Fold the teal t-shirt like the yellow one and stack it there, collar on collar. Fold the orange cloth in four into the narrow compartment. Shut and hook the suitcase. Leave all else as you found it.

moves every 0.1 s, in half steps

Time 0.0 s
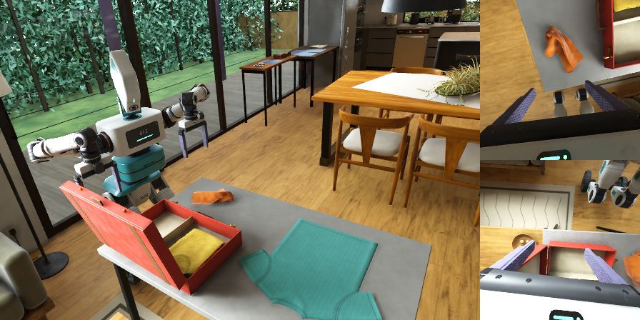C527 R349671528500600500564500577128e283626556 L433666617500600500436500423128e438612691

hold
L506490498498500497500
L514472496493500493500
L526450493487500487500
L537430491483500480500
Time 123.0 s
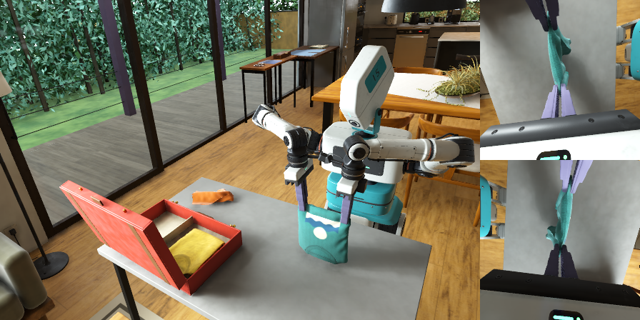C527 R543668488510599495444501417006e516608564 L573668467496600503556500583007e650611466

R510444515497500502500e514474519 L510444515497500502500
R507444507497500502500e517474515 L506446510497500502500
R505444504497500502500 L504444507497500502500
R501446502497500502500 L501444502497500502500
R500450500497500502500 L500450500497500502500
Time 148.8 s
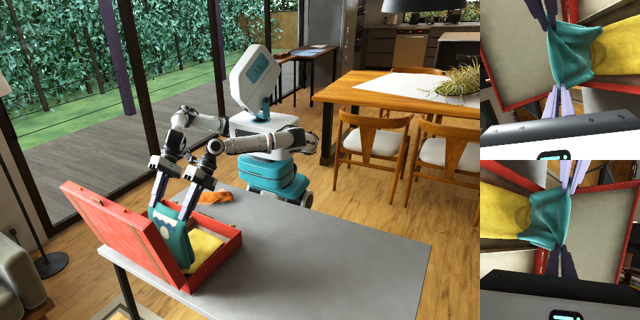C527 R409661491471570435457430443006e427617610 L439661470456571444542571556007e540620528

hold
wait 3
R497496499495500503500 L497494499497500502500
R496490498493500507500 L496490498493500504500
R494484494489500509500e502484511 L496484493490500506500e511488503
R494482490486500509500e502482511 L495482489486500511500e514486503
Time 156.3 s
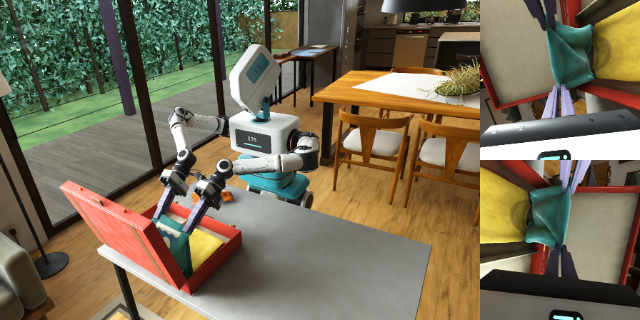C527 R410675493463553424467416457006e419621615 L440675471448553433533585542007e550637519

R517514527512500490500 L519514526512500490500e508486502
R519514526511500491500 L519514526512500490500e504486502
R519514526512500493500 L519514526514500491500e503492501
R519516523514500491500 L518516524514498491500e503496501
R518516524515500490500 L518518524512500490500e503496501
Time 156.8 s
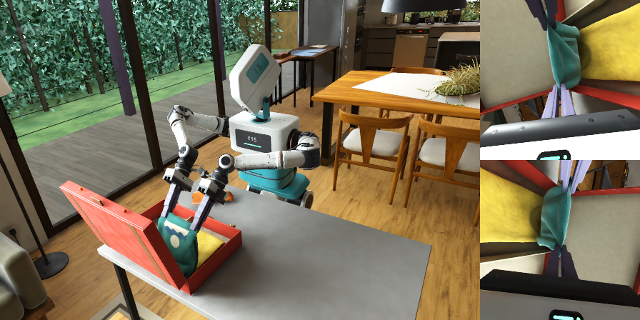C527 R415679500468565431461425447006e418619617 L445679478453565440539576552007e552634519

R516516525514500491500 L518518524512500490500e503494501
R516516521511500491500 L516514521512500493500
R513514518511500491500 L513512518512500493500
R510512512508500495500 L510512512510500494500
R506508510507500496500 L506508510507500496500
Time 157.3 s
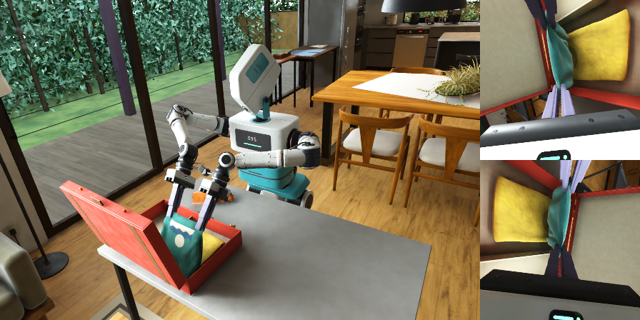C527 R419683505472573438456433440006e417618618 L449683484458574447544568559007e552633519

hold
R501500502
hold
R500500500
hold
R504504502502500499500 L504504502503500498500
R507508507505502497500 L507508507506500494500
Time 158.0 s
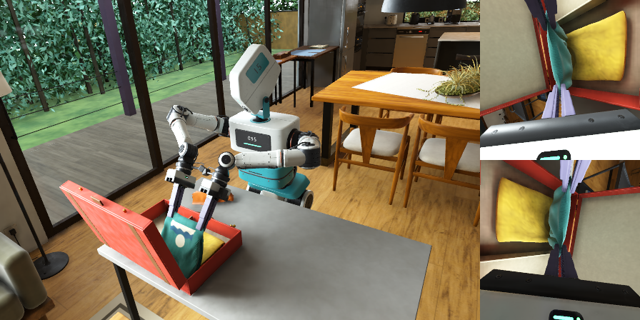C527 R419683506473575439455434439006e417619618 L449684484458575449545566560007e552634519

R510512512510502494500 L509512511509500492500
R512516516512500490500 L512516516514500491500
R514522519516498488500 L514520519517500489500
R517524523518500487500 L517524523518500487500
R517524523519500488500 L515526524518500487500
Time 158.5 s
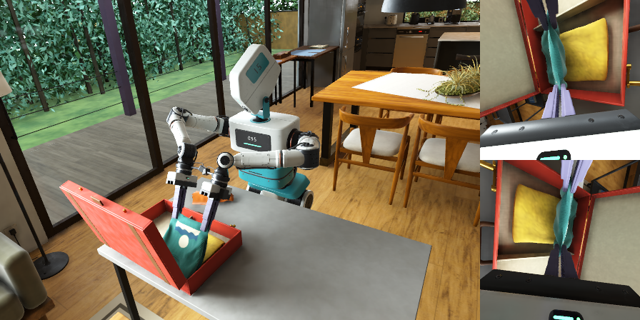C527 R423688511480584449449447432006e417621617 L453688489466584459551553568007e551634519

R516526521519500488500 L516526521518500487500
R516528521519500486500 L516528521518500487500
R516528521519500486500 L516528521519500488500
R513530520519500488500 L514528519519500488500
R513530518517500489500 L513530518518500487500
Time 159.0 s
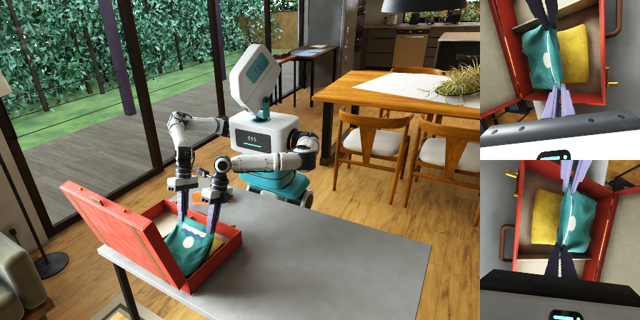C527 R427696516491593465444466424006e417626613 L457696495476594474556535575007e548637519

R513532518517500489500 L513532518516500488500
R511530517514500489500 L512530516514498489500
R510528515511500491500 L511528514514500491500
R507524512508500495500 L509524514510500494500
R507518507507500496500 L507518507507500496500
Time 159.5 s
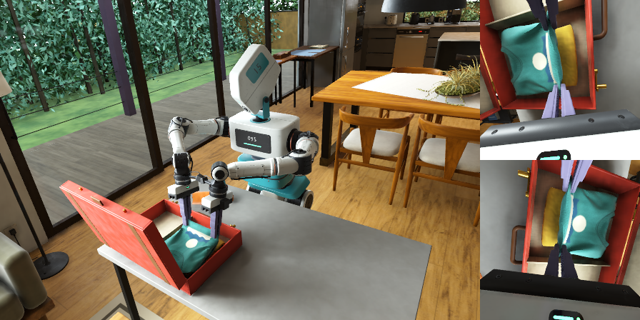C527 R430704521499597477442480421006e418631610 L460704499485598487558520579007e544640519

R504512507505500497500 L504512507
L502506503502500499500
hold
R500500500
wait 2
R502502503 L501502502
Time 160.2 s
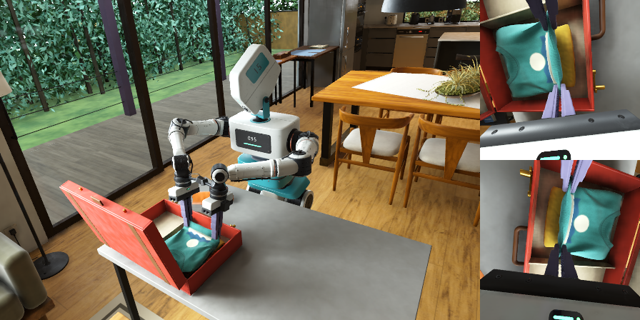C527 R430706521500598479442483421006e418632609 L460706500486598488558518579007e544641519

R506504506502500499500 L503504505501500497500
R507508507 L505508508
R509512511 L507510512
R510514512 L512514511
R511514514e496492509 L513516513
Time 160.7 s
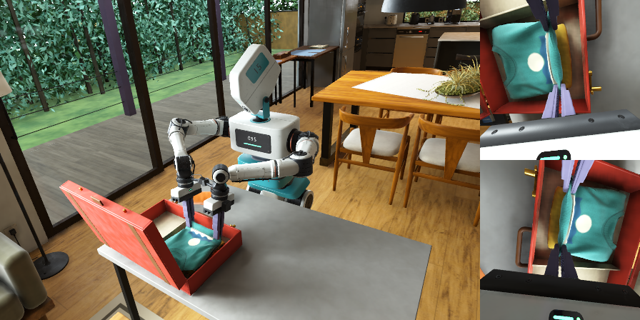C527 R432708524500598479442483420006e417632611 L462708502487598488558517579007e546642519

R510514512 L510514512
R506512510 L508512509
R504510507 L507510507
R504508507 L506510506
hold
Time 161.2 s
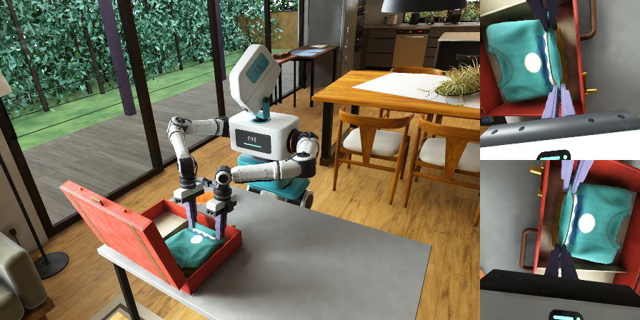C527 R434711526500598479442483420006e416631612 L464711504486598488558518579007e548643518

hold
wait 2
R501502502502500499514 L501502502502500499513
R501500502500500500500
R502498499 L503504501
hold
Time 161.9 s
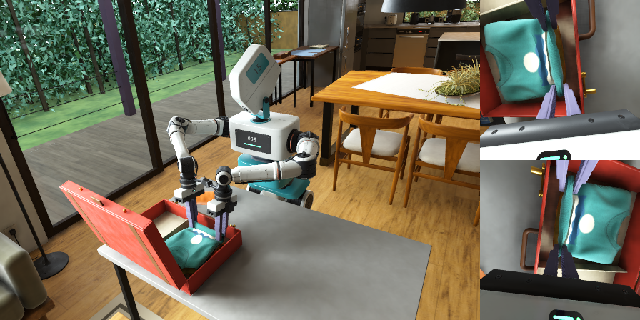C527 R435711526500598479442483421018e416631612 L464711505487598489559517579020e548643518

L500500500501498502500
hold
R501500502 L500498500500500500500
R503498505501500497500 L502496503
R504494507502500496500 L505494508503500498500
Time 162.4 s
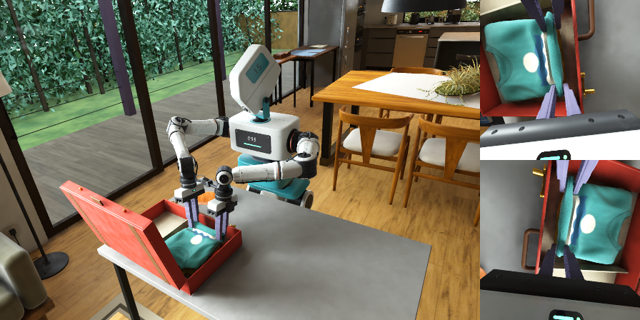C527 R435711527501598479442484420020e415631612 L465711505486598489558517580020e549643518

R505490508503500498500 L506490510505500497500
R505488508503500498500 L505488508
R505486508505500497500 L505486508503500498500e499484503
R505484508505500497500 L507484507505500497500e499486503
R507484507503500498500 L504484507
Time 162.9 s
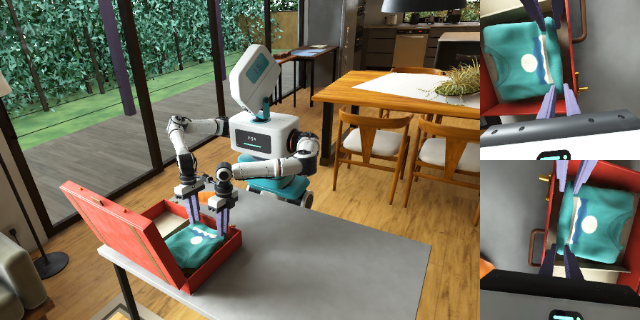C527 R437707529504599483441489420020e416630613 L466707508489599493558512580020e549641518

R505482508503500498500 L504482507503500498500
R505478508 L506478510
R505474511 L507474512
R502466518 L510466512
R496456524 L509456514
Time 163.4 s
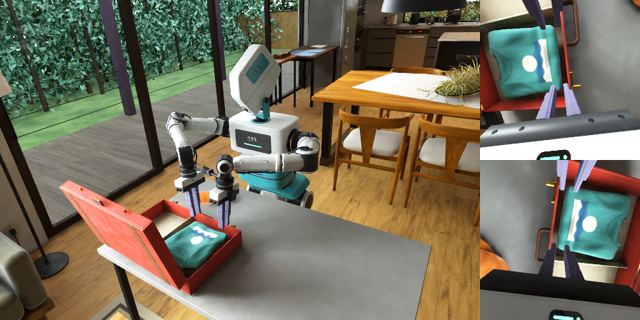C527 R437699533504599484441490420020e415626615 L468699511489599494558511580020e550638518

R493446530 L511444514
R491438534 L515438516
R491434534 L517434515
R491434534 L517434513
R487442532 L515442509
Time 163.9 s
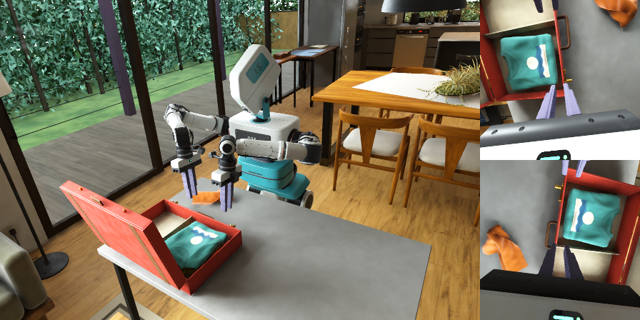C527 R435682542504599484441490420020e412618625 L472682515489599494558511580020e553630520

R485454526e497478525 L511456507
R492476514 L505476504
R498494504
hold
hold
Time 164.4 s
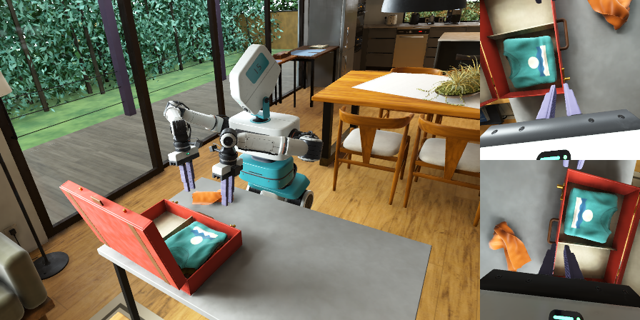C527 R433677545505599484441490420020e412616628 L473677515490599495558511580020e554627521

R491500513500500500508 L499500503499510498508
R484500527 L496500509499522498500
R476500544502500499500 L495500518498534497500
R469498555 L495500522498544497500
R463498566502500499500 L492502524495552496500
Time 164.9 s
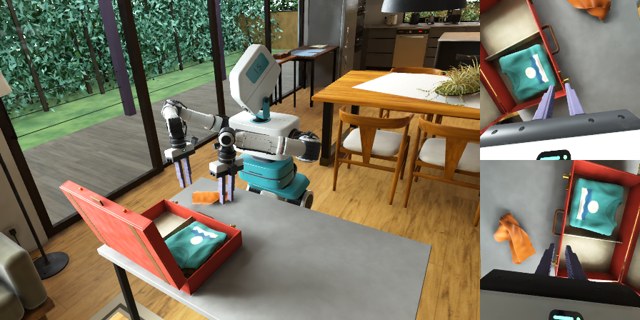C527 R427677556505599485441491420028e407616637 L472677519490599496580510559028e552627521

R462500571 L489502528495556496500
R460500572503500498500e478508570 L489500531498558497500
R459500573e481508571 L490500530498558497500
R461500574503500498500e481516571 L488502529496558498500
R461500574502500496500e484520569 L486502530496558498500
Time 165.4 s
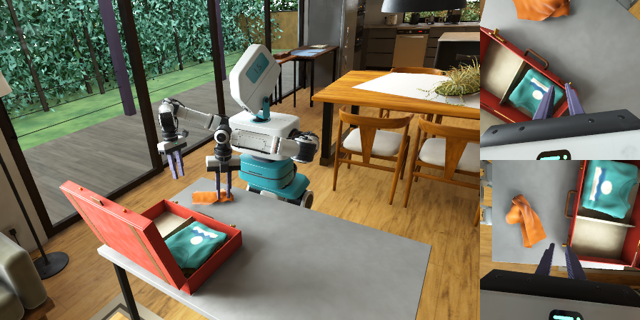C527 R415677576507599486441493420028e400620657 L469678528492600497599509507028e548628522

R461500574 L484502531496558498500
R461500574503500498500 L485502533498558497500
R460500575 L485502533498558497500
R459500573503500498500 L482502532496558498500
R461502574 L482502532497558499500
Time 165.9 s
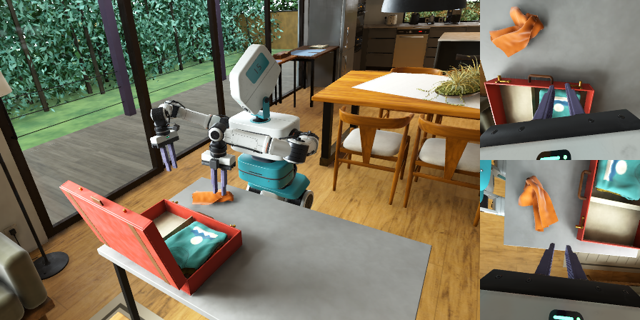C527 R404677596509599488441495420028e397628676 L464678537493600498588505453028e541629523

R463506573502500496500 L482502535497560499500
R463508573502500496500 L480504536497560499500
R461508574502500496500 L477506535497558499500
R461510574501500494500 L476508537499558498500
R463512573501500494500 L475508539497558499500
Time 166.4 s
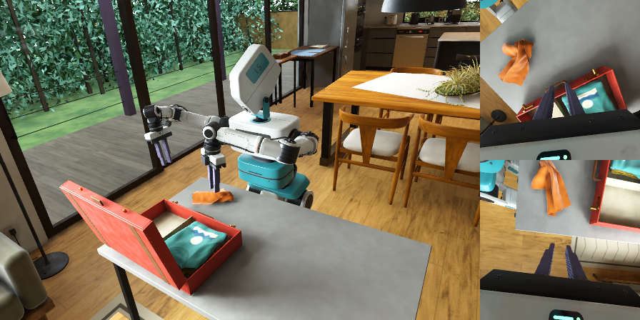C527 R393679617514598488441499419028e398639692 L458680547494600500548503413028e533631526

R467512568501500494500 L473510540498558501500
R472510560 L473512540498558501500
R478510547501500497500 L473514540498558501500
R482508532501500497500 L472516541499560503500
R492504517 L470518542499560503500
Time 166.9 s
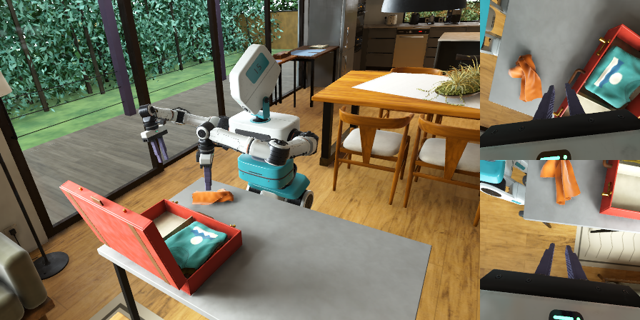C527 R387682630517598488441501419028e401647701 L450684558493600502493502400028e524634530

R498500504 L469518541497558502500
L471518540497558502500
L472522541497558502500
L471524540498558504500
L472524539498558504500
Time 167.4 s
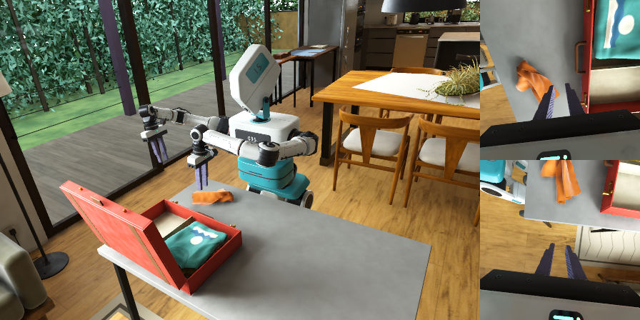C527 R387682630517598488441501419028e401647701 L442689569492600503441498419028e515638536

L473524536497558502500
L473528536495558503500
L475536535495558503500
L475542532494560502500
L474552530494560502500
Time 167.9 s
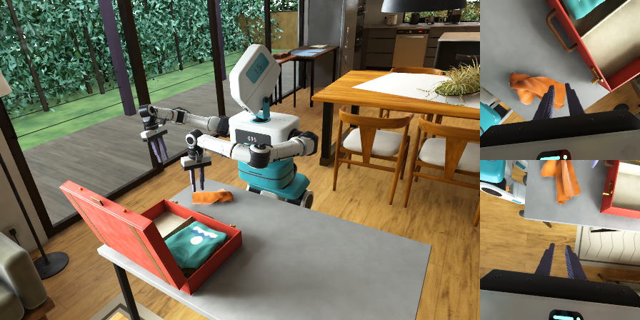C527 R387682630517598488441501419028e401647701 L435699579493600503407494464028e507642543

L475558532494558502500
L478558528494552502500
L479552527494548502500
L484542520497538502500
L490528511498524501500
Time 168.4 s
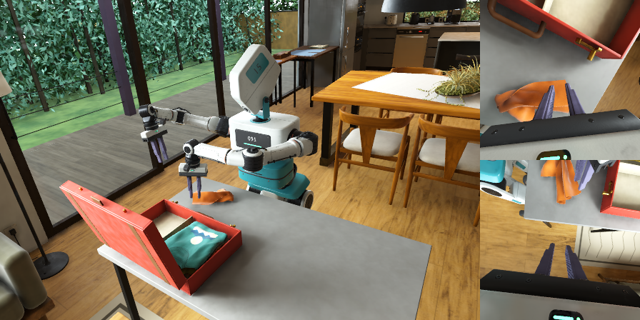C527 R387682630517598488441501419028e401647701 L429713585493600501401493507028e501649550

L496514505
hold
L500498500500500500500
hold
hold
L500502500502494499500
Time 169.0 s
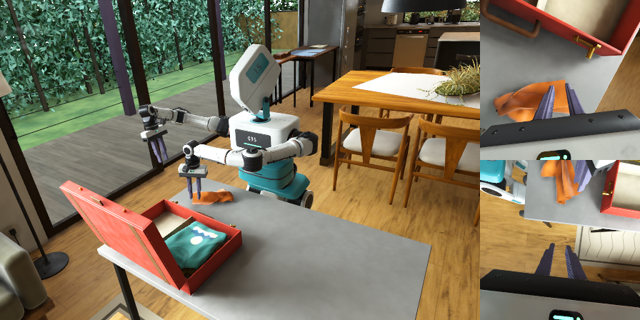C527 R387682630517598488441501419028e401647701 L429714586493600501401493509028e501650551

L498504501504490500500
L499506503506484498500
L501508502508478497500
L499510503510476496500
L498508501510476496500
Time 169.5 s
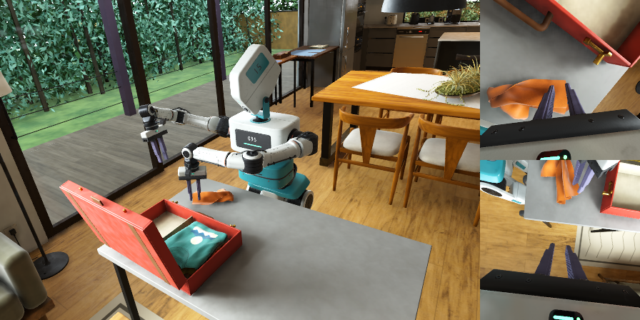C527 R387682630517598488441501419028e401647701 L428716586494600507401495490028e501652551

L499508503508478497500
L499508503508478497500
L499508503510476496500
L498508501510476496500
L500514500506482498500
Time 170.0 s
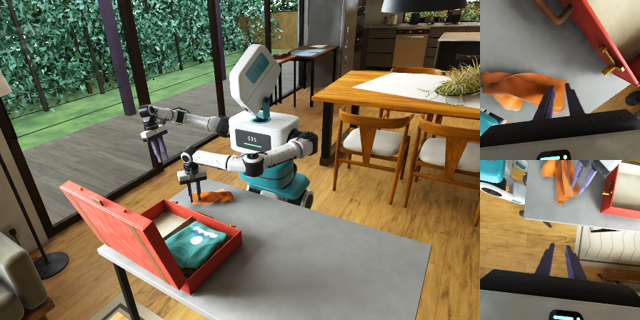C527 R387682630517598488441501419028e401647701 L428718587495599514405500469028e501655550

L500516500503488501500
L500512500500492500500
hold
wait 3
L500502500
L500504500
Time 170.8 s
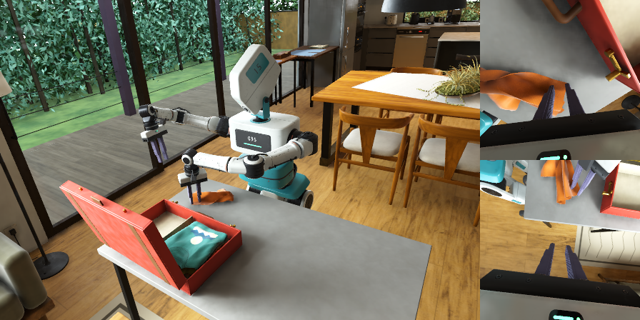C527 R387682630517598488441501419028e401647701 L428721587494599514407500464028e502657549

L501506502
L499506503
L498506501
hold
L500506500
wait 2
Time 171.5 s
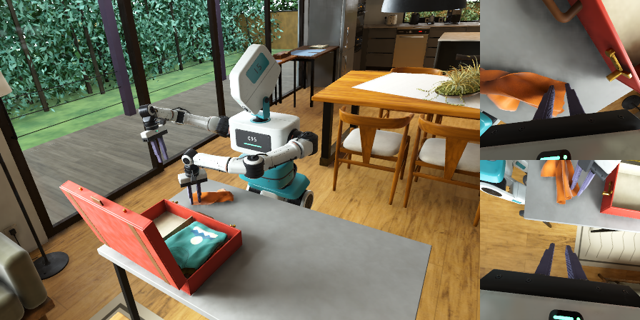C527 R387682630517598488441501419028e401647701 L428721587494599514407500464028e502657549

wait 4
L500504500500500500497
L500504500500500500496
L500506500500500500508
L500506500500500500497
hold
